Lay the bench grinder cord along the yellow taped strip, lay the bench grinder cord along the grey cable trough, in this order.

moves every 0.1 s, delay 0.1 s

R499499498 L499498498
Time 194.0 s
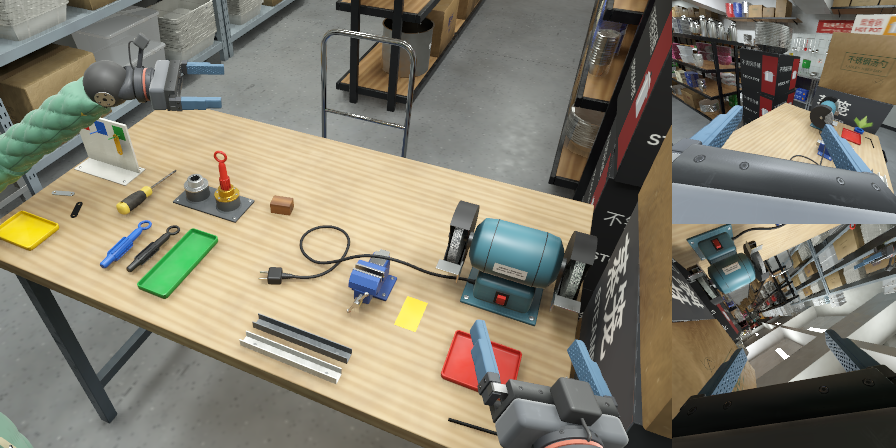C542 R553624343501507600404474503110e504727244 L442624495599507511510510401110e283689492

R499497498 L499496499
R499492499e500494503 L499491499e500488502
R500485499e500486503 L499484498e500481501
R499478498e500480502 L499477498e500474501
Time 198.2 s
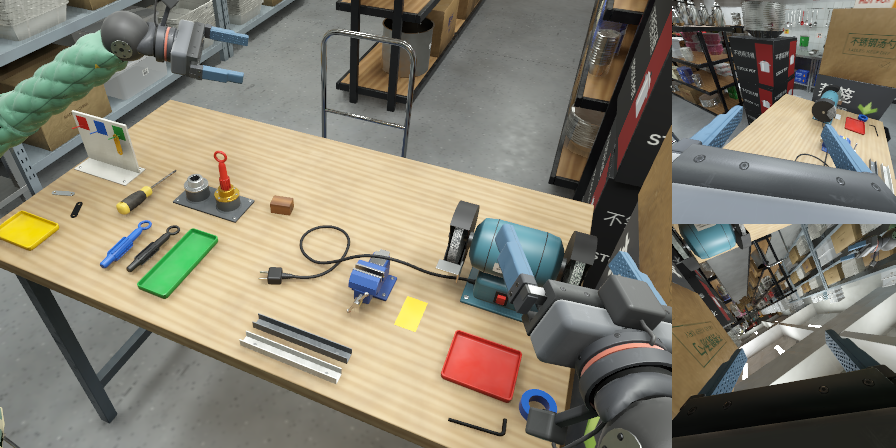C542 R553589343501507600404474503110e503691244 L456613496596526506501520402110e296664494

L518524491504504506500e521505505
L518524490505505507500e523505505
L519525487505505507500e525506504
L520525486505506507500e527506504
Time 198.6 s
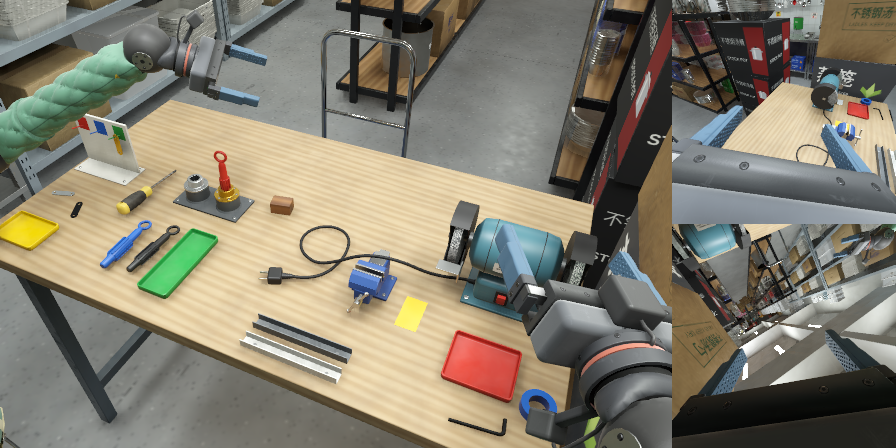C542 R553589343501507600404474503110e504691244 L464624493594534502493526404110e303666496

L520525484506507508500e529507504
L520525483507507508500e530506504
L521526481507507508500e531506504
L521525480507508508500e532505504
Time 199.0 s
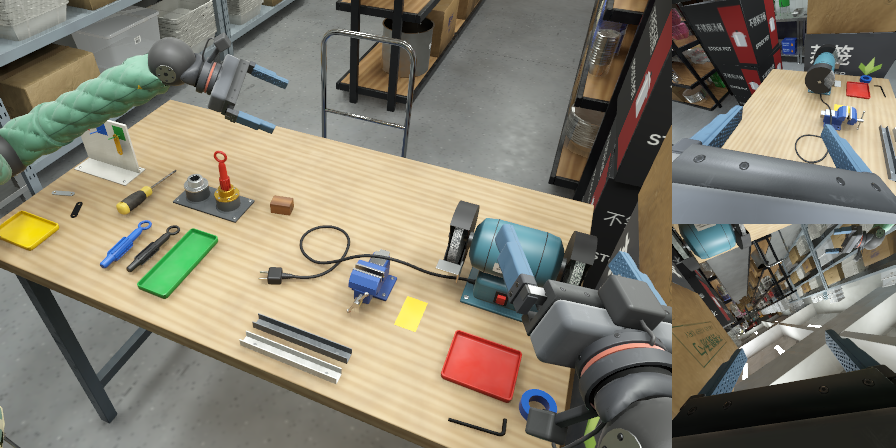C542 R553589343501507600404474503110e504691244 L473635487590544497481533408110e313667498

L521524479507509508500e533503504
L520523478508509508500e533503503
L520523477509509508500e534502503
L519523477509510508500e534501503
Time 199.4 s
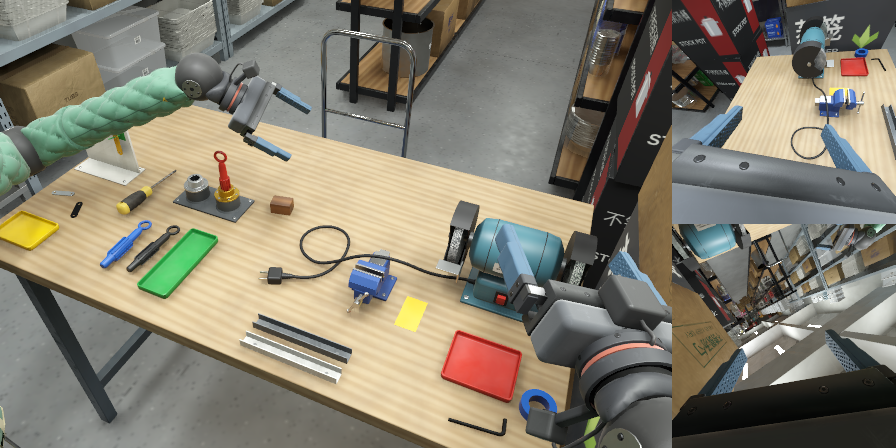C542 R553589343501507600404474503110e504691244 L483646479583555492465539415110e324666499

L518522477509510508500e534500502
L517521476509510508500e534497502
L517520476510511508500e534496502
L515520477510511508500e534494502
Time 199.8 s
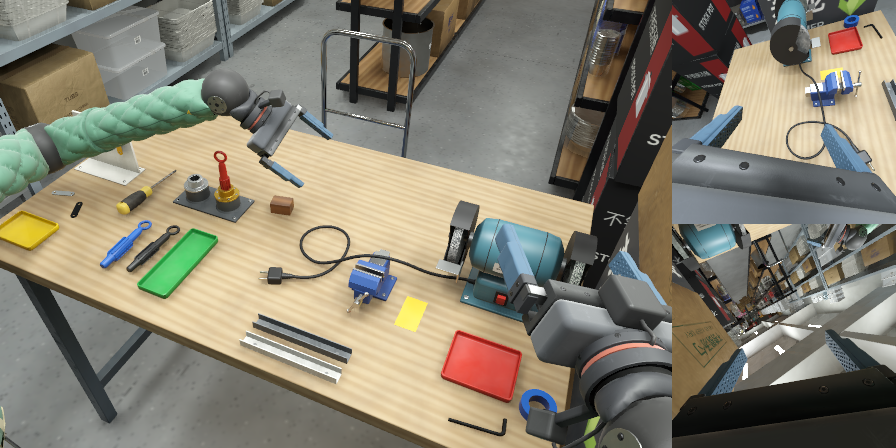C542 R553589343501507600404474503110e504691244 L491656470574566488449545427110e336664501

L514519478510511508500e534492502
L513518479510511508500e534491501
L512517480511511508500e533490501
L510516482511511508500e533488500
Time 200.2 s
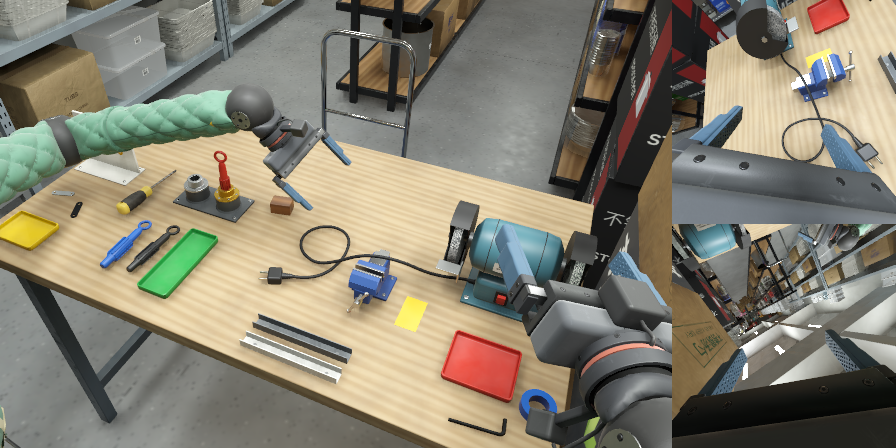C542 R553589343501507600404474503110e504691244 L497665461564576487433547443110e347659502

L508516483511511508500e531487500
L507515485511511508500e532486499
L506514488511510508500e528485500
L505512489511510508500e529484499
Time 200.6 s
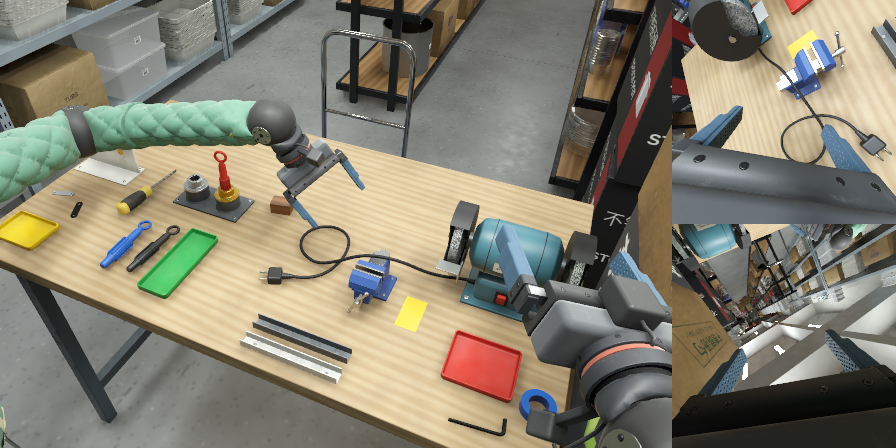C542 R553589343501507600404474503110e504691244 L501672455553584491420546462110e357653503

L504511491511509508500e527484499
L503510493511509508500e527484498
L502509496511508507500e525482498
L501508497510508507500e523482498
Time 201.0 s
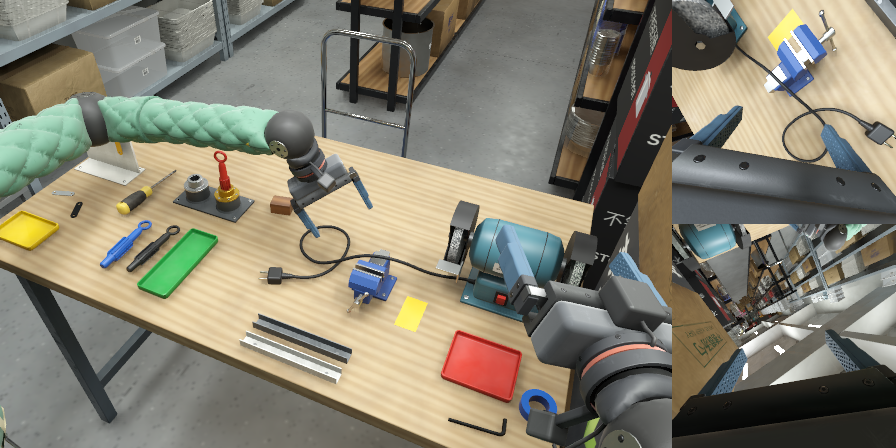C542 R553589343501507600404474503110e504691244 L503678452542591498411541480110e366645503

L500507499510508507500e521483498
L500506500510508507500e521484497
L499505502510507507500e520484497
L499504503509506507500e519483497
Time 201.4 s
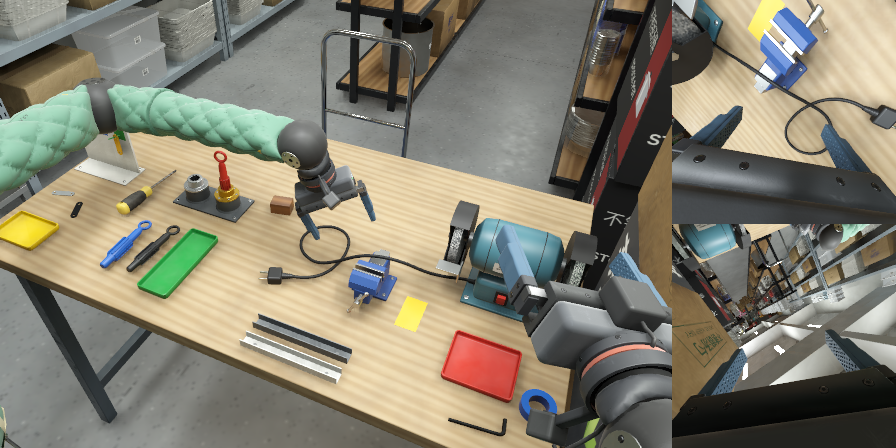C542 R553589343501507600404474503110e504691244 L503681452533594507406533496110e372637503

L498503504508506506500e516486497
L498502504507505506500e515486497
L497502505507505506500e516487496
L498501506507504505500e515489496
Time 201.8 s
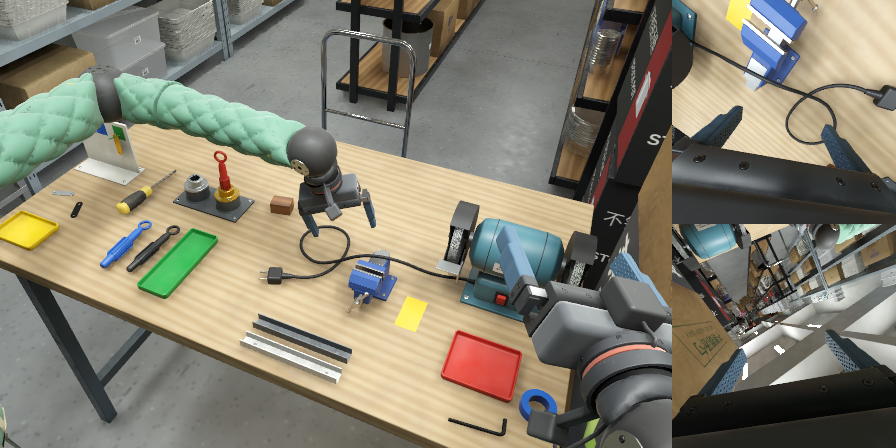C542 R553589343501507600404474503110e504691244 L503683454525596516403524507110e376630503

L498500506507504505500e514490496
L497500505506503504500e511490497
L497498505505503504500e511488497
L497499505504503504500e510493497
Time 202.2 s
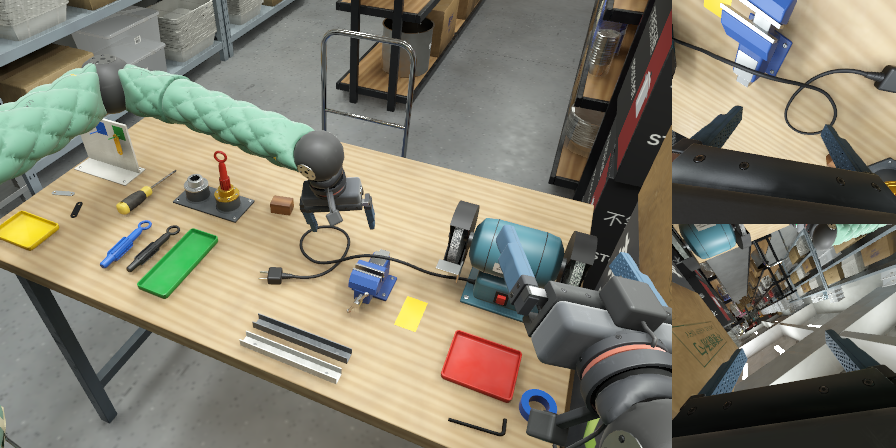C542 R553589343501507600404474503110e503691244 L502684457520595523402517514110e379624502

L498498504504502503500e510494497
L498499503503501502500e509495497
L498499503502501502500
L499497502502501501500
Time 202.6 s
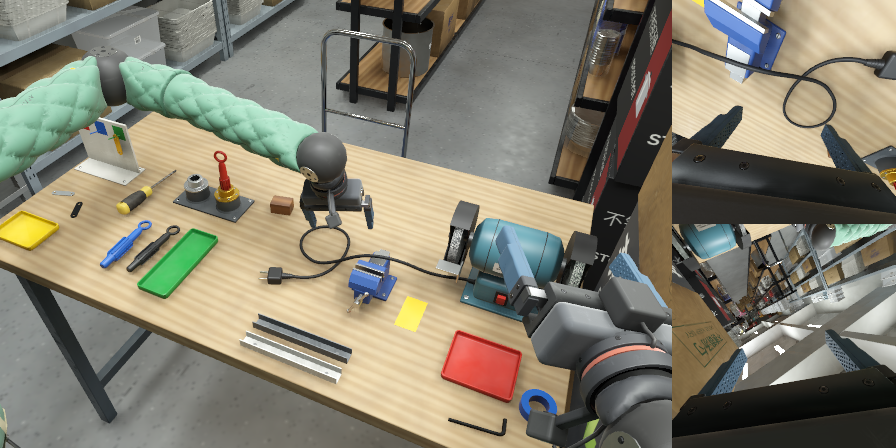C542 R553589343501507600404474503110e504691244 L502684459516595527402512518110e380621502

R498499499 L498499501
hold
hold
hold
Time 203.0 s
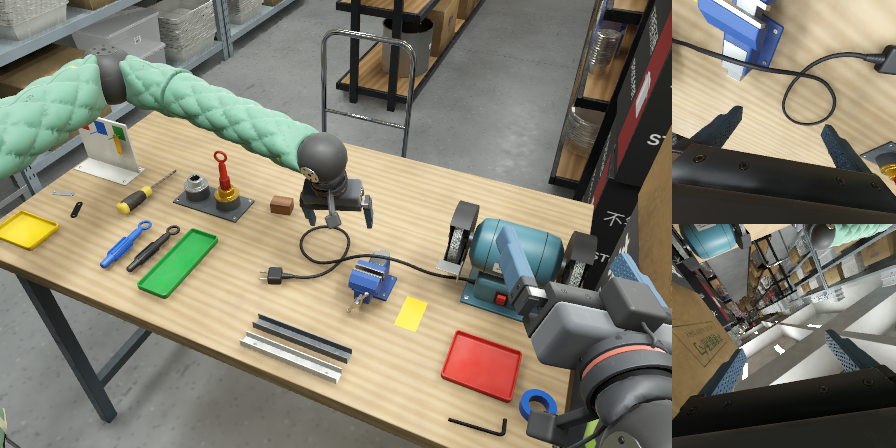C542 R553589343501507600404474503110e504692244 L502684459516595528402511519110e380621502

hold
hold
L499497499
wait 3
L499501500500501501477
L499504501500501501460
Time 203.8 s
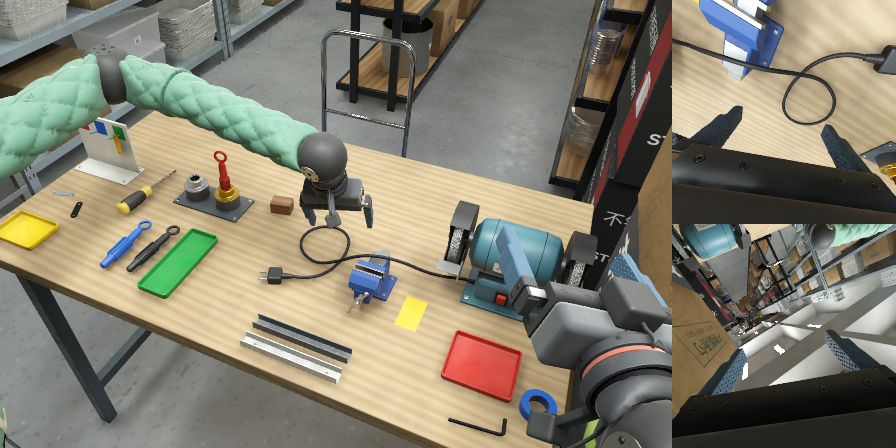C542 R553589343501507600404474503110e504692244 L502684459516595528402511519110e381621502

L500509503500501500460
L501514504500501500460
L501517505500501500467
L502517505500502500473
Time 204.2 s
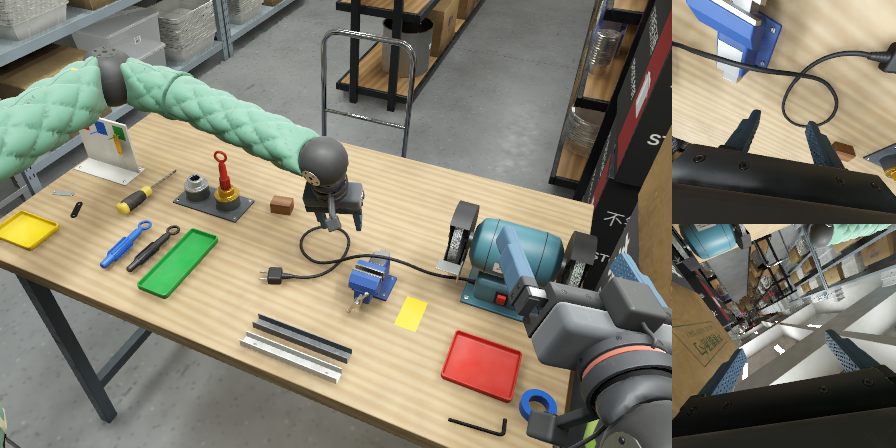C542 R553589343501507600404474503110e504692244 L502689460515595528403510520045e381624502

L502517506
L502518506500502500500
L502520506
L503521506e509509496
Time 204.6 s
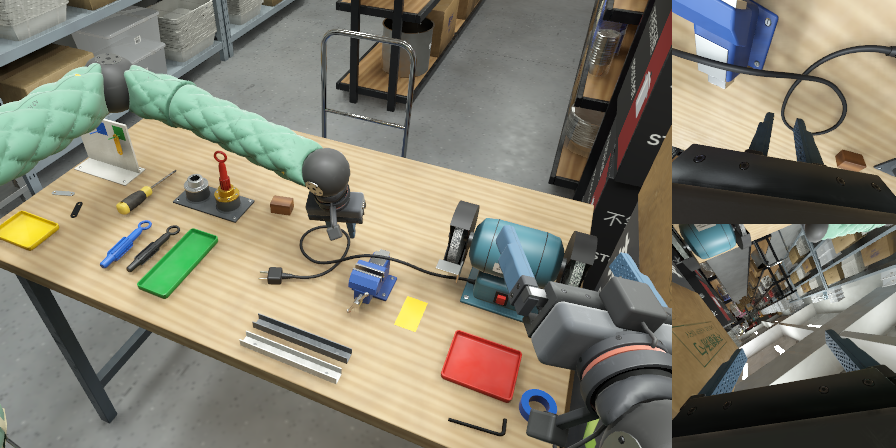C542 R553589343501507600404474503110e504692244 L503697463516595528403510523028e381627501

L503521506
L503520506
L502517505
L501511503
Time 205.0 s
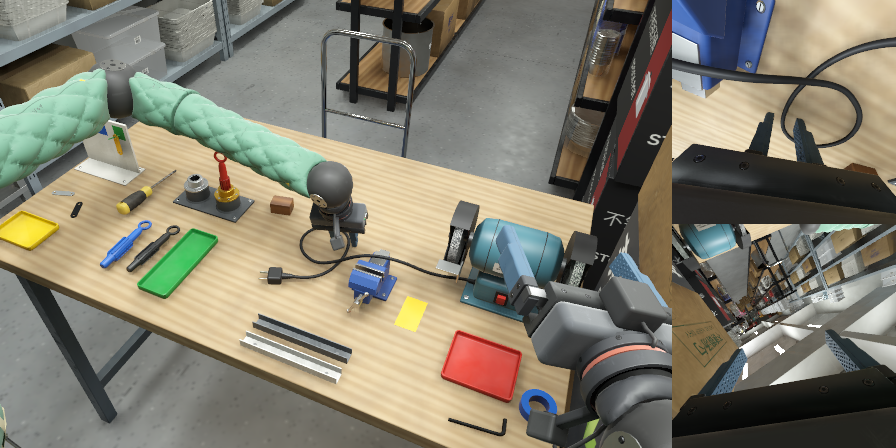C542 R553589343501507600404474503110e504691244 L505706466516595528403509523028e382630501

L500504501
hold
L499500500
hold
L499500500500500500472
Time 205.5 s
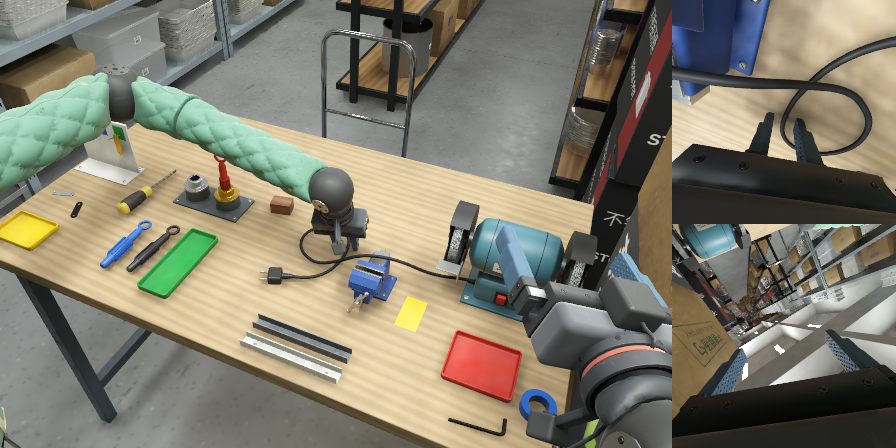C542 R553589343501507600404474503110e504691244 L505708466516595528403510523028e382631501

hold
hold
hold
hold
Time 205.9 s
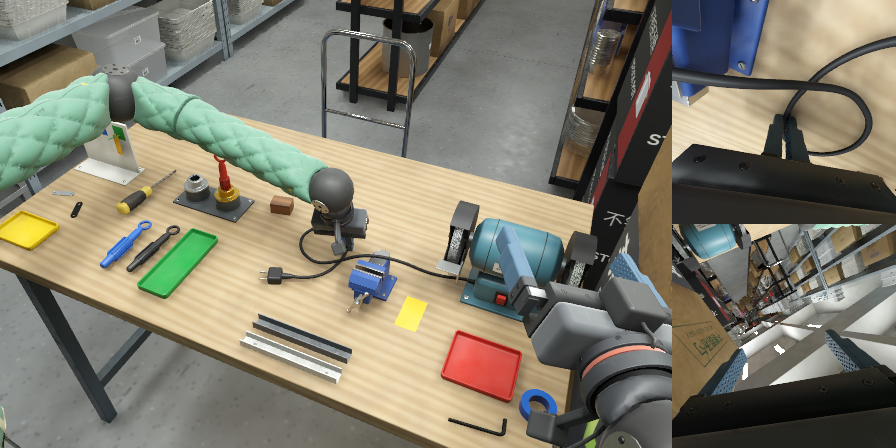C542 R553589343501507600404474503110e504691244 L505708466516595528403510523006e382631501

hold
R497499502499500498496 L499498500500498499500
R496500506498500496492 L498497501499496498500
R493502512495501493500 L496495502497492497500
R490503518493501489491 L494494503496488496500
R487504522491501486500 L493492504495485496500
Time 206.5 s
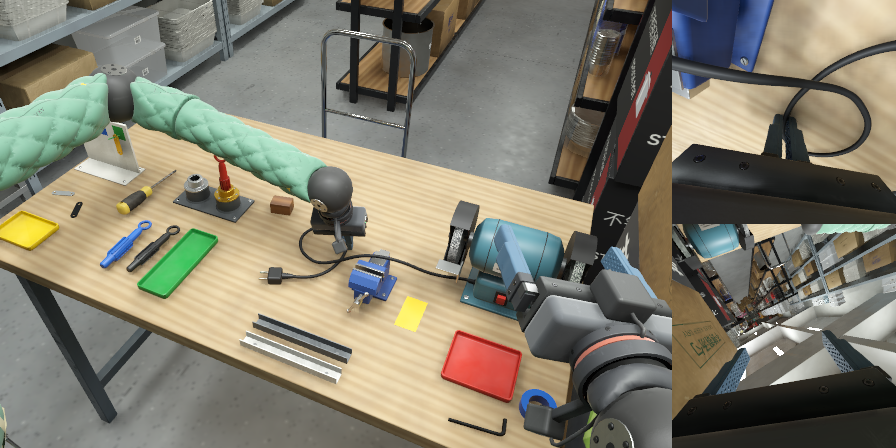C542 R551590347503512599402481505098e505689244 L504707467517595526402513514006e379631501

R486505525490501485496 L492492505494483495500
R487506526489502484500e508488508 L492491505494482495500
R487505526489502484495 L492491504494482495500
R486506526490501484500 L492491504494483494500
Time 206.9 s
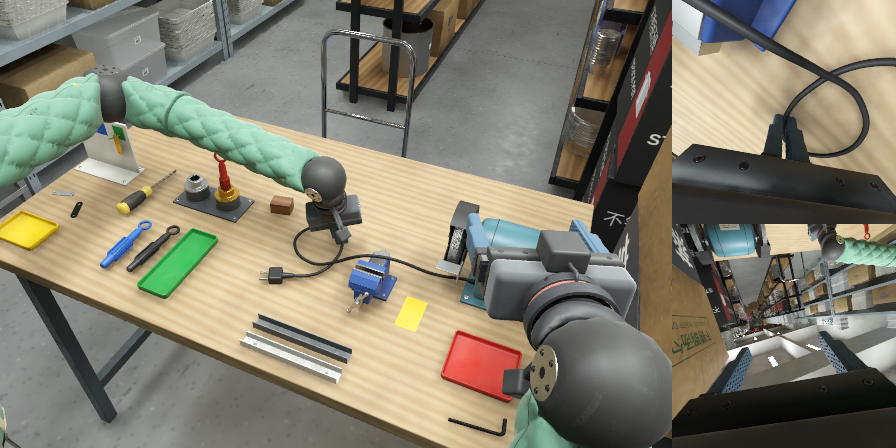C542 R546593358509525596400504508089e508683245 L501705469517596523403520489006e375632503

R487506525490501484496 L492492505494482494500
R487507525489501484500 L492492505494482495500
R487508525488500485496 L493490504494482495500
R487512525487499486500 L492490504494482495500
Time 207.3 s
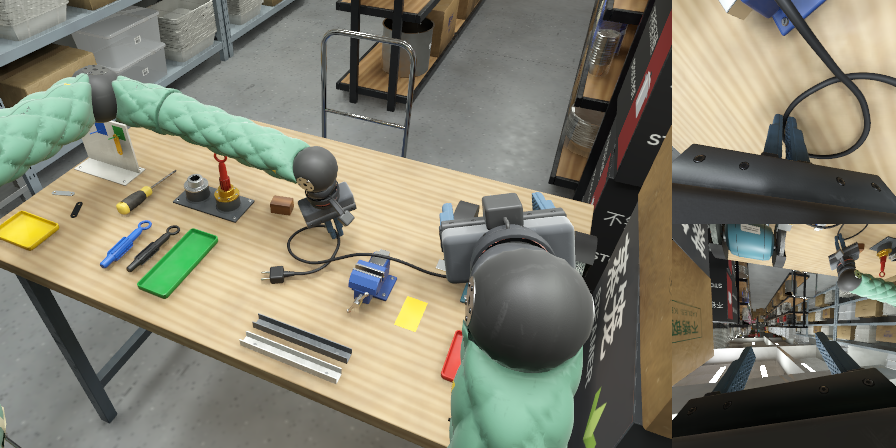C542 R541596369517536592404529507081e512676248 L499702471519596519411525463006e369633504

R486514525487498486496e508488515 L492491504494482494500
R486515525487497486500 L491491504494482494500e491501502
R486515525487496486496 L489492504494482495500
R487515524487497486500 L487492502494481496500
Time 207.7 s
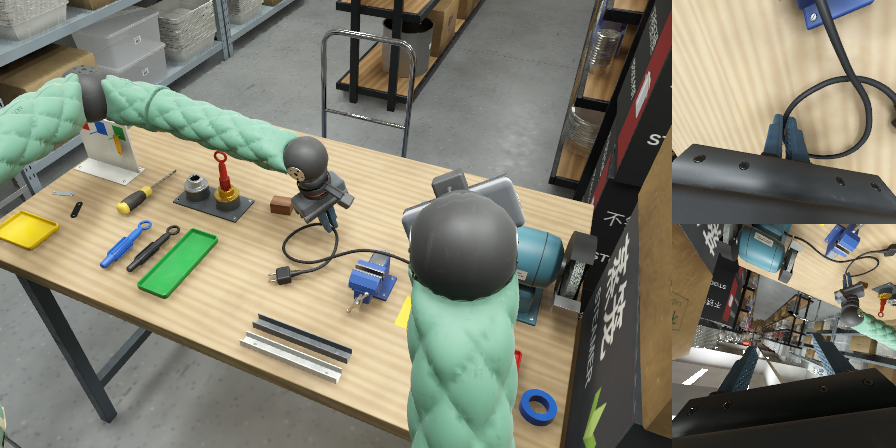C542 R536603380523548584412548497073e516670253 L495699474523596516426528439006e362633506

R486516525487497487495 L483493501495481496500
R486516525486497487500 L479493501496481497500
R486516525486496487496 L477494500496481497500
R487518524486495487500 L476495500496480498500
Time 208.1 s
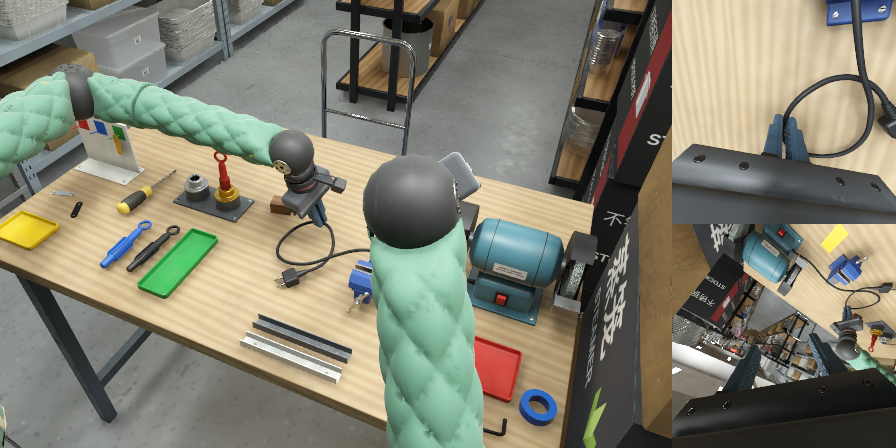C542 R530610391530559575424562482064e519663260 L488697475523596516447526419006e354633507

R487520523486495488496 L476495499496481498500
R487522524485495489500e504490526 L476495499496481498500
R486524524485494490496 L476495499495481497500e483498502
R486525524485493491500 L475494500495480497500
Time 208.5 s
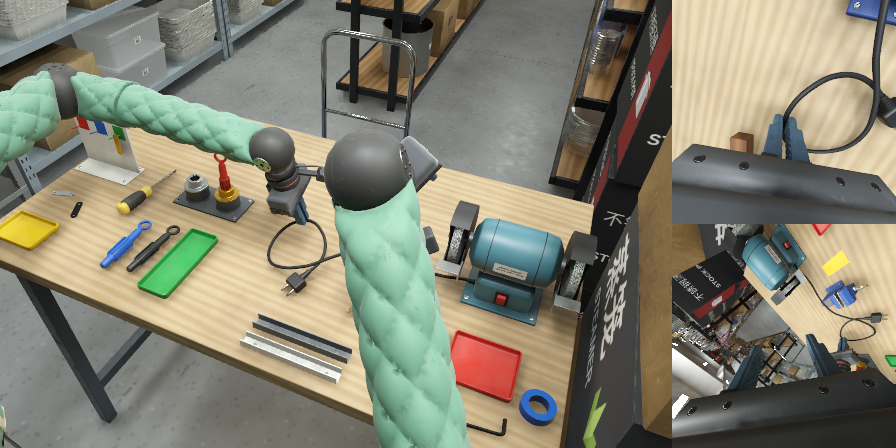C542 R525619402536568564437568463056e521657269 L478695475522596517472522407006e345633508

R486525524484493491496 L475493500496481498500
R487525524484493491500 L475495499496481498500
R486525524484493491495 L476495500496481498500
R486526524485493491500 L476495499496480498500
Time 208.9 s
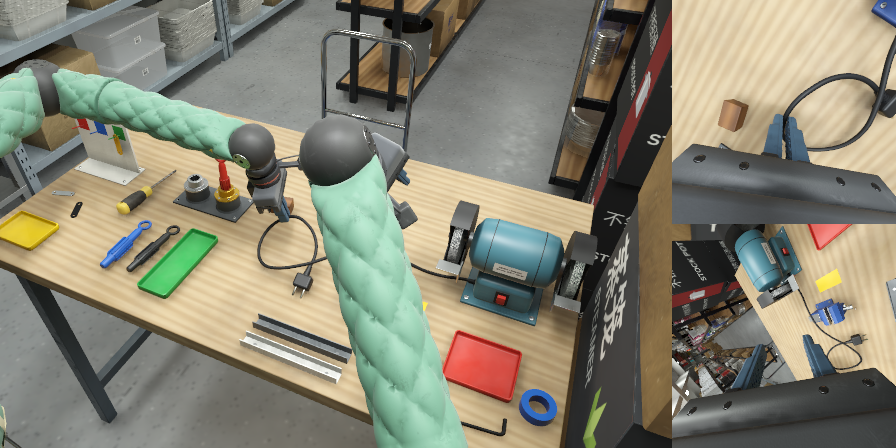C542 R519630412539576552451565442047e522651279 L468694475521596516500517401006e336632508

R486526524485493491496 L476494499496480498500
R487528523484493492500 L476495499496481498500
R487530523484492493496e495494534 L476495499496481498500
R485532524483491495500e493498536 L478494497495481497500
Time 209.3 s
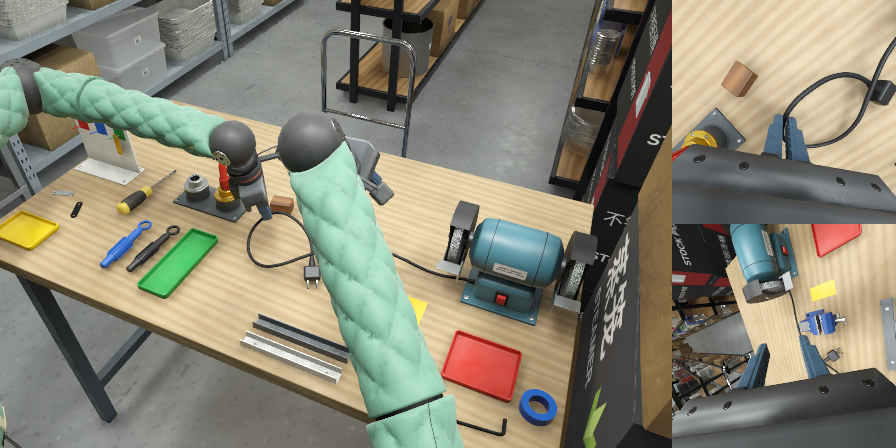C542 R514642423545581539465555424039e521646292 L458692475520597517528511405006e327631508

R485535524483491496496 L480493495494481497500
R485535524483492496500e494484535 L483492493492482497500
R486534524484492496496e494476536 L485491491491483497500
R487532523484491496500e491482538 L487491489491483497500
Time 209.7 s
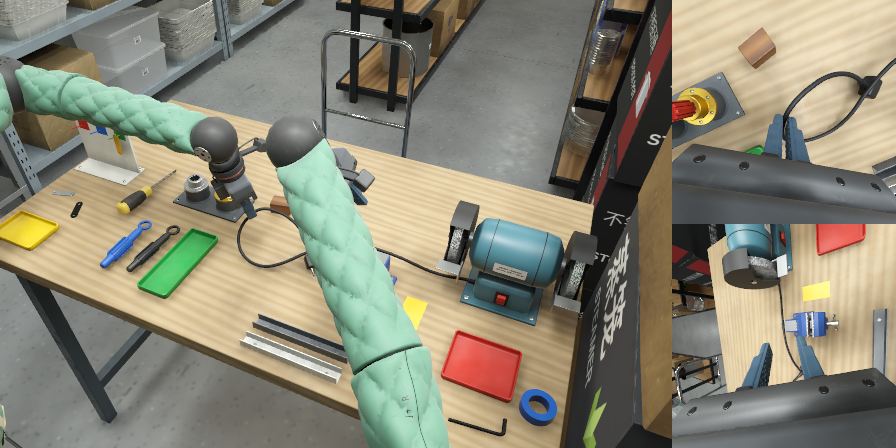C542 R508658434546585524479537409031e518640305 L450690474520597512552500415006e319629507

R487533522484491497500 L488491488491483497500
R488530521485492497500 L489491488490483496500
R489525518488494497500e487492535 L488491488490484496500
R491518512491495498500e491485526 L488490489490483496500
